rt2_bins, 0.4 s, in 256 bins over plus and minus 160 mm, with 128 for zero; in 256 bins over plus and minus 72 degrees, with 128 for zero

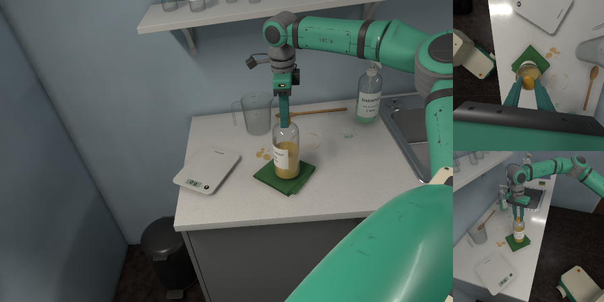R 412 586 235, 0 0 -100, 81 59 0, 33. Camera -248 38 825, 48 62 -62, 71 -69 -14

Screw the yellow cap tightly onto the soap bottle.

0 128 128 128 128 128 122 156
